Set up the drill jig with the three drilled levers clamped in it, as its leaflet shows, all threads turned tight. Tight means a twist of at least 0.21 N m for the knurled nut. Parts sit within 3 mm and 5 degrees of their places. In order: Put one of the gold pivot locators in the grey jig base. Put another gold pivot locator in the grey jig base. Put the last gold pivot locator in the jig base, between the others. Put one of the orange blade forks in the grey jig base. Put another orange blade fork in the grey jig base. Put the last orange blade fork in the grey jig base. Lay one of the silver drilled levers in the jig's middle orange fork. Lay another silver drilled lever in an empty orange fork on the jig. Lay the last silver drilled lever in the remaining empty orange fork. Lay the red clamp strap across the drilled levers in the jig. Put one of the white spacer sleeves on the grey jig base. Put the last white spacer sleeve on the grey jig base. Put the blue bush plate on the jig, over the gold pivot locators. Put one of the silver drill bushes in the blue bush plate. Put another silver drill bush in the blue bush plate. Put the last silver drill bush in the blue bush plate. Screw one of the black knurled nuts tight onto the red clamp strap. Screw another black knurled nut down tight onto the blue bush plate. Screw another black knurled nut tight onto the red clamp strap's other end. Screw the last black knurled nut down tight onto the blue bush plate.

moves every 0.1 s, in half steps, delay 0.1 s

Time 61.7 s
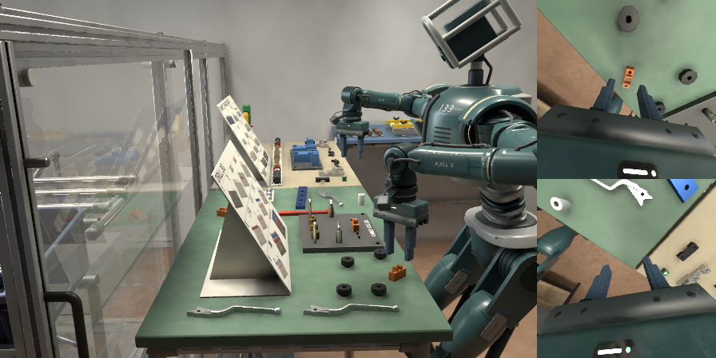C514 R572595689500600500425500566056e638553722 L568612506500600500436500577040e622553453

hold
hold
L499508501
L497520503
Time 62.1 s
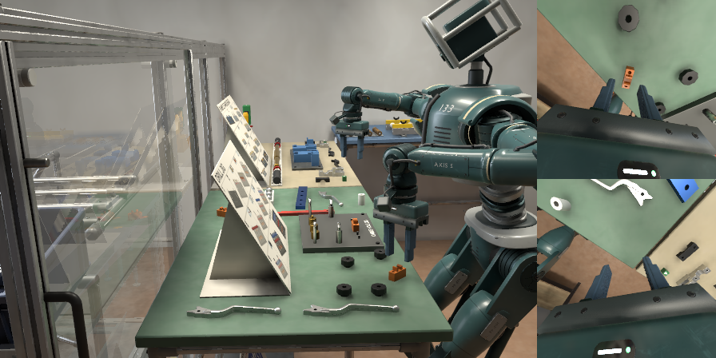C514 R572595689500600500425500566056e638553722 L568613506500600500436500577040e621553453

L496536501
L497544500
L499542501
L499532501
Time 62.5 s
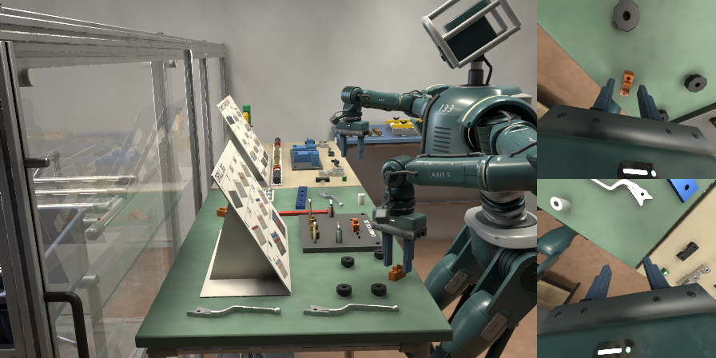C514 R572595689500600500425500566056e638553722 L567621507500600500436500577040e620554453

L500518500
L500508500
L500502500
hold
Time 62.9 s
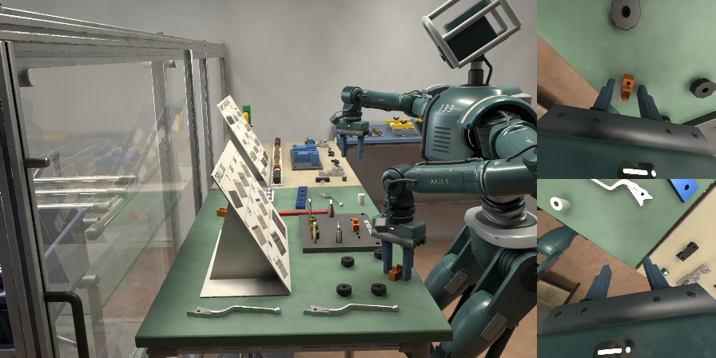C514 R572595689500600500425500566056e638553722 L567624507500600500436500577040e619555453

hold
L500500500500500500460
hold
hold
hold
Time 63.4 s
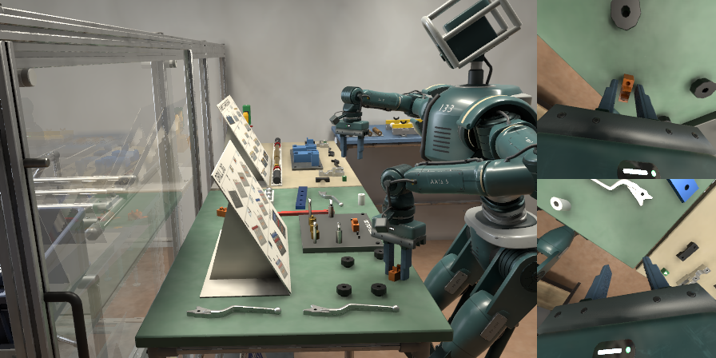C514 R572595689500600500425500566056e638553722 L567624507500600500436500577026e619555453

hold
hold
L500498500500498500500
L500490500500490500500
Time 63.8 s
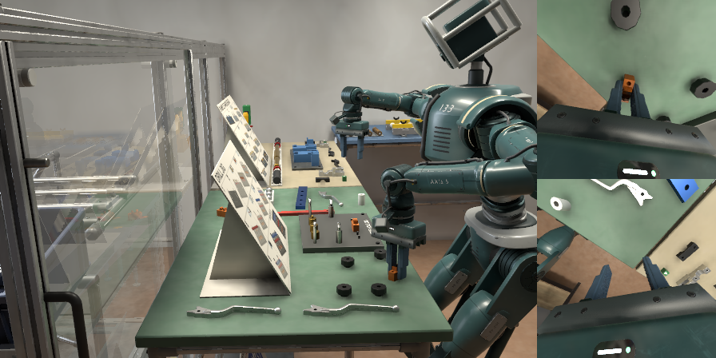C514 R572595689500600500425500566056e638553722 L567624507500600500436500577015e619555453

L499482504500480500500
L495472518500474500500
L492466535500472500500
L488464556500472500500e440500513
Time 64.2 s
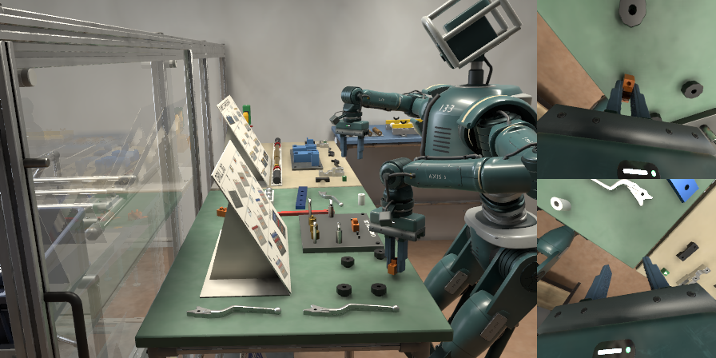C514 R572594689500600500425500566056e638553722 L567620509500600500425500567015e618555454

L484468576500472500500e418498521
L481472590500472500500e399504536
L481478596500474500500e394506543
L481484599500472500500e393510556
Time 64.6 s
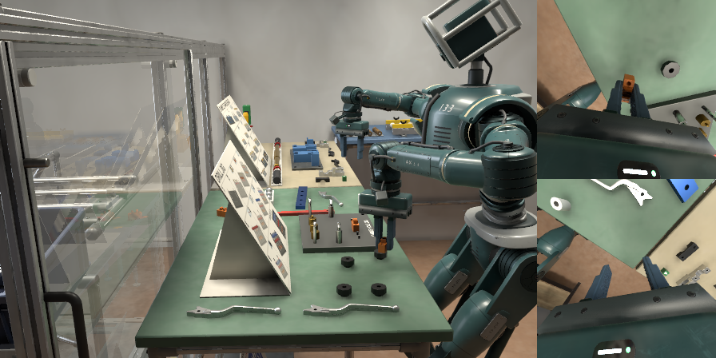C514 R572594689500600500425500566056e638553722 L563613526500600500414500550015e602555458

L478488599500472500500e395508567
L478490599501472499500
L480496594501472501500
L483498586501472501500
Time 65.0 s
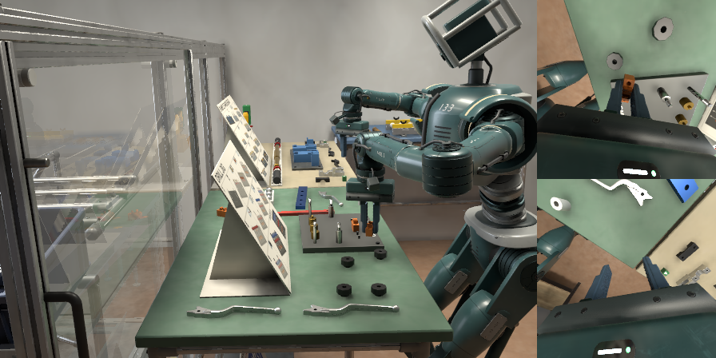C514 R572595689500600500425500566056e638553722 L559611546501600500405501532015e580557471

L484502573501472501500
L488508556500472500500
L491514542500474500500
L495518524501480501500
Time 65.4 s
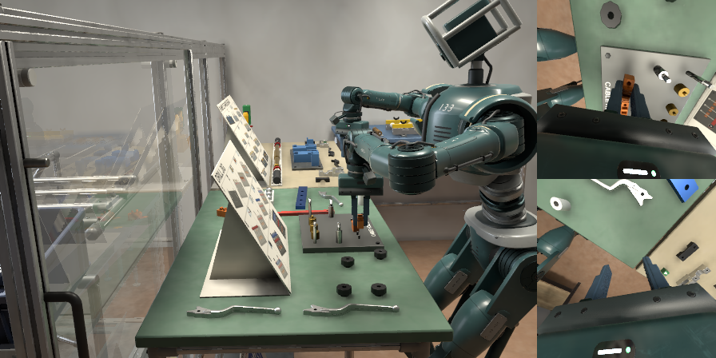C514 R572595689500600500425500566056e638553722 L556612561500600499401500512015e568559485

L500518508501486501500
L501514501500492500500
L500508500
L500504500
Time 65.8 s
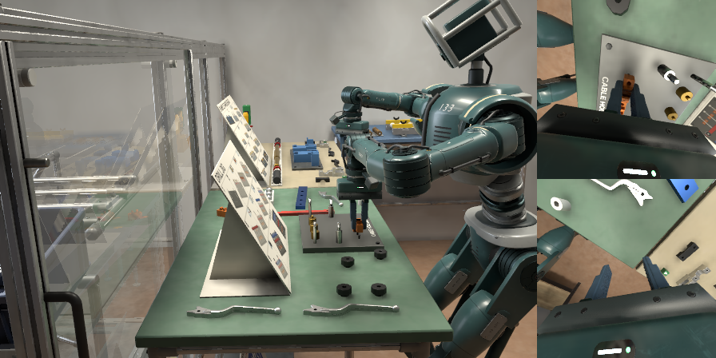C514 R572594689500600500425500566056e638553722 L556615563500600500400500503015e566561488

hold
hold
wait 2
L500502500503500500500
L499504501
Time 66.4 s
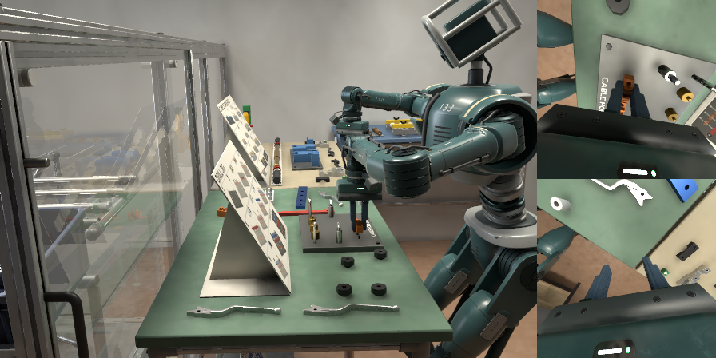C514 R572595689500600500425500566056e638553722 L556616563500600500400500503015e566561488

L499508501
L499508501
L500510503
L501510501
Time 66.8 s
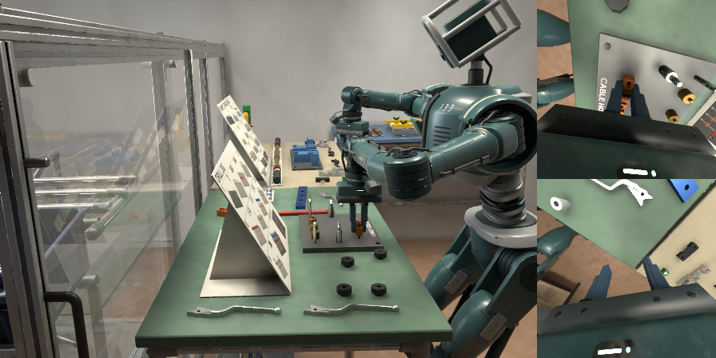C514 R572595689500600500425500566056e638553722 L556618563500600501400500503015e567562488

L500510500
L499508499
L500508500
L500506500
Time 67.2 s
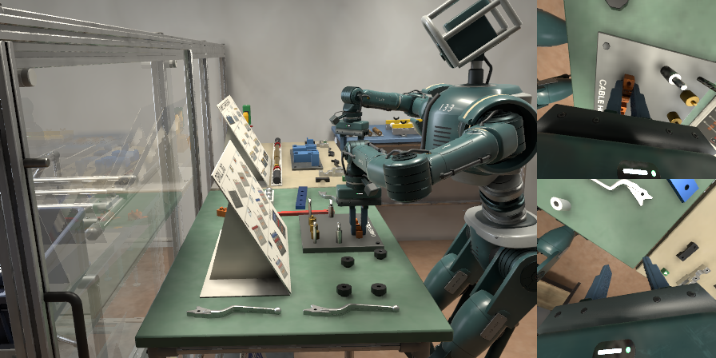C514 R572595689500600500425500566056e638553722 L556620563500600501400500503015e567563488

L500504500
hold
hold
L500500500
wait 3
R493500493500490500484 L500502500500500500540
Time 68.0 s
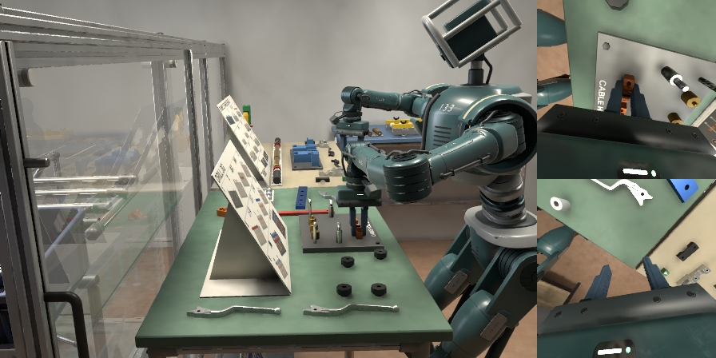C514 R572595689500600500425500566056e638553722 L556620563500600501400500503015e567563488

R485498484500478500500 L499502499500500500540
R475498471500466500500 L499500499500500500537
R464496460500458500500
R452494447500454500500 L500498500
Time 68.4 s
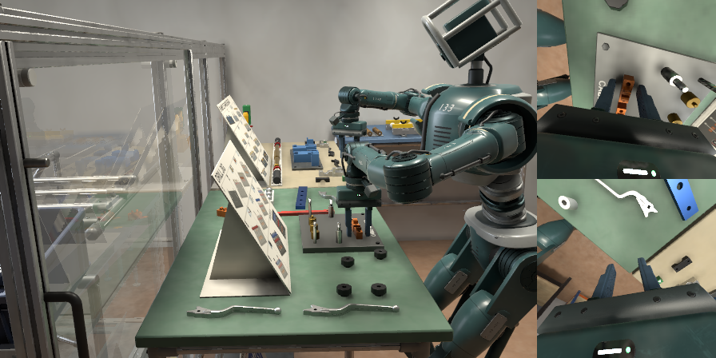C514 R568594684500600500415500552040e633551722 L556620563500600501400500503042e567564488

R440494435500452500500 L500496500
R433494428500452500500 L500488500
R431494425500452500500 L500478500500498500500
R431494422499452501500e399470461 L500462497500492500500
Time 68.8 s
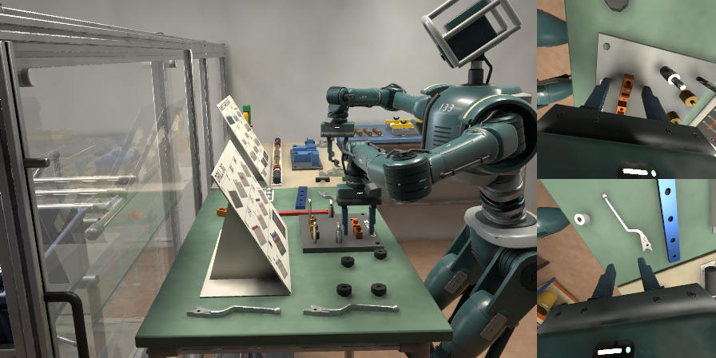C514 R555593671500600501402500520040e615546720 L556618563500600501400500503056e567563488

R431496422499452501500e403472454 L502450490500484500500
R428498422499454501500e405478447 L505442468500480500500
R429500421500454500500e411480442 L510442444500478500500
R431500422500452500500e418484438 L511448422500478500500
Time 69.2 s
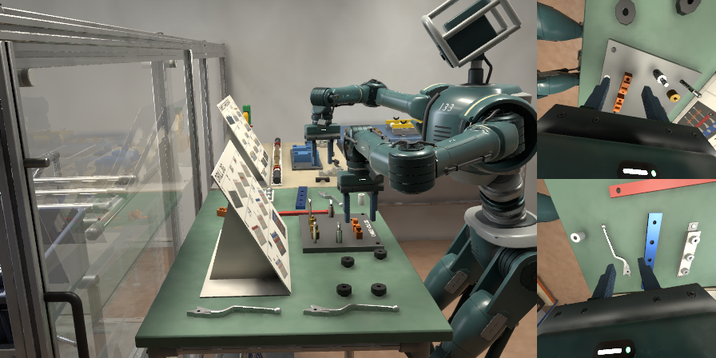C514 R540592655500600500401500485040e594540711 L556608559500600501400500491056e568558485

R431502422499452501500 L516458410500478500500
R429504424499454501500 L517466403500478500500
R429508424499454501500 L516474401500478500500
R429512424500452500500 L516480398499480499500
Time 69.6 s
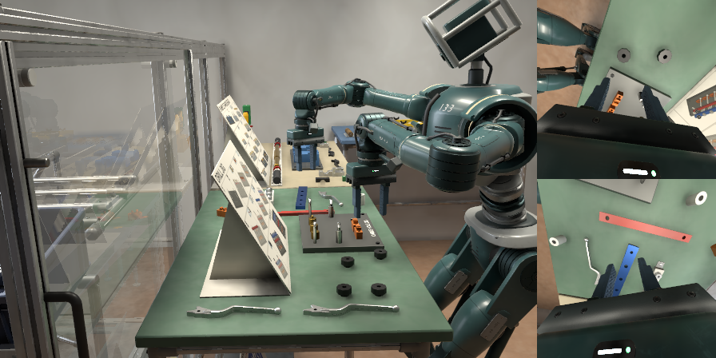C514 R526593639500600500412501453040e577538696 L560599540499600501403499475056e582554470

R429516424500452500500 L516486398499480499500
R431518425499452501500 L516488398499478499500
R435520429499456501500 L519490399499478499500
R453516448500468503500 L518492397500480500500
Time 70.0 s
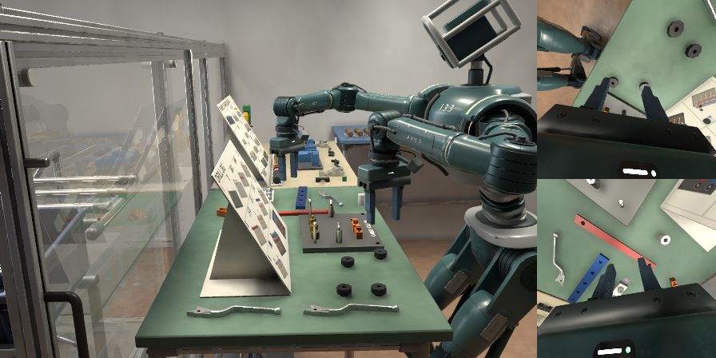C514 R511596623501600500434500425040e564540678 L563596518500600501408500461056e603552457

R472510471500480503500 L516494398500480500500
R489504491 L516496398499478499500
L516496404499478499500
L511498428499482501500
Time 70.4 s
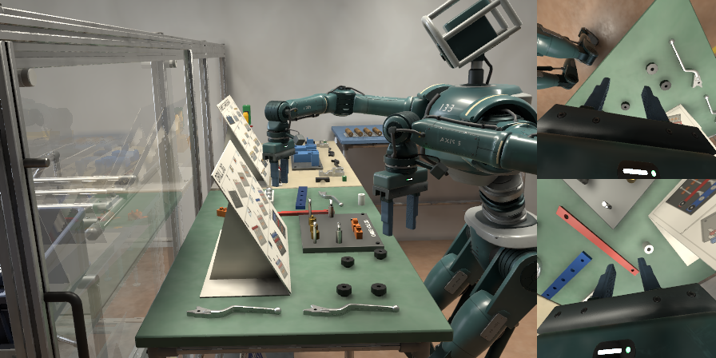C514 R506598617500600500444500417040e560542669 L566595497500600501415500447056e625550453

L508500459499488501500
L502500484
L500500494499498499500
hold
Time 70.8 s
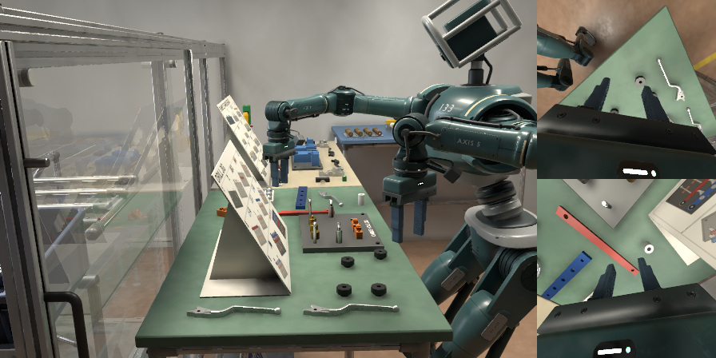C514 R506598617500600500444500417040e560542669 L567595489499600500419500441056e634550452

hold
B501500500
B508496500
L499500501 B522490500
B537484500
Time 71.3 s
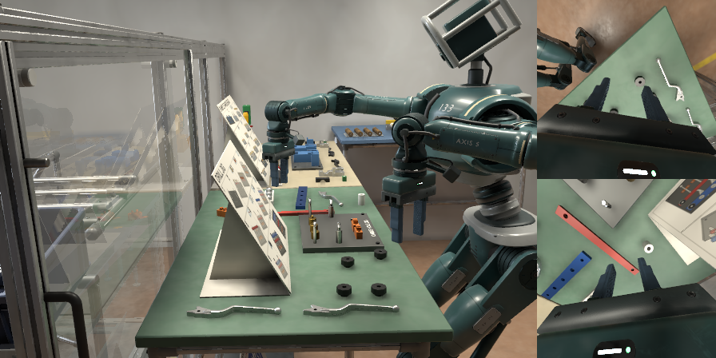C514 R505597617499600500444500417040e559542669 L567595489499600500419500441056e633550453

B547480500
B551478501
B548479501
B539483500
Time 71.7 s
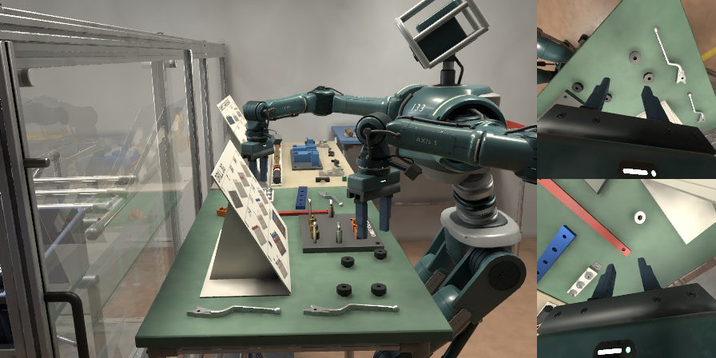C514 R487598626500600500444500417040e541542677 L549595497500600500419500441056e615550461

B526489500
hold
hold
hold
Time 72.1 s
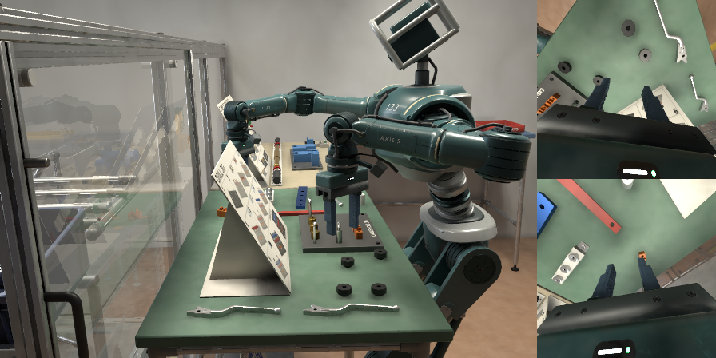C514 R474598631500600500444500417040e529542683 L536595503500600500420500441056e603550467

hold
hold
hold
hold
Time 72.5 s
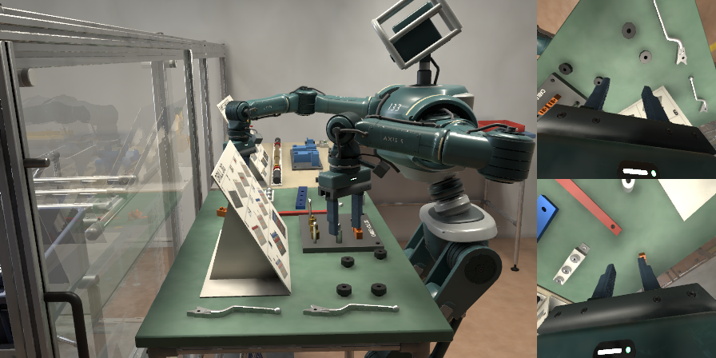C514 R476598631500600500444500417040e530542682 L537595502500600500420500441056e604550466

R490500498
R477502500
R460510496
R448518495
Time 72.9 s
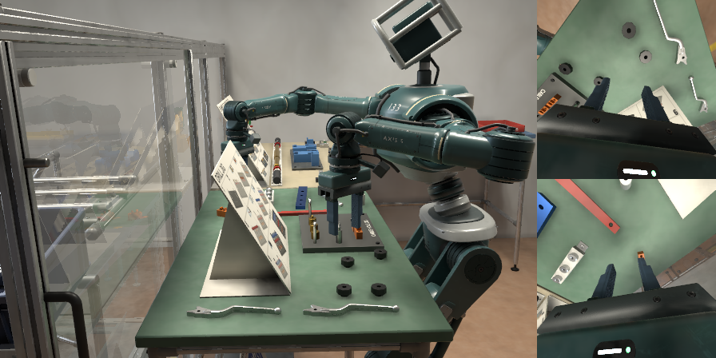C514 R473598631500600500444500417040e529543681 L537595502500600500420500441056e603550466

R445532495
R449544496500500500500
R463550496
R479548498500502500500
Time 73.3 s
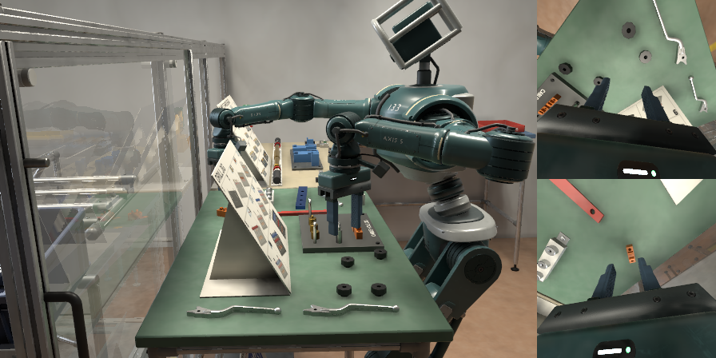C514 R463604630500600500444500417040e526547669 L537595502500600500420500441056e603550466

R490538498
R494528500
R499516499
R500510500
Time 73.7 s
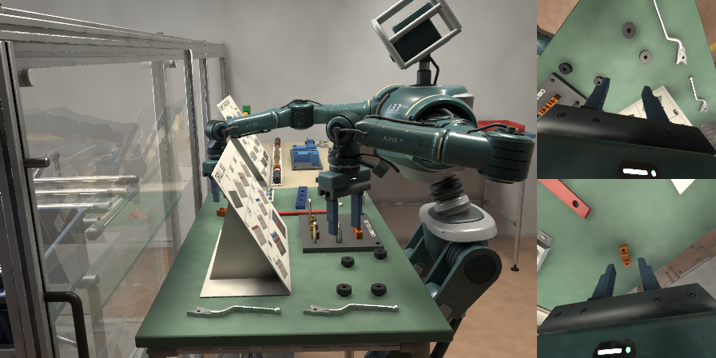C514 R460612630500600500443500418040e526552664 L537595502500600500420500441056e603550466

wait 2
R500500500
hold
R500502500
R503508500
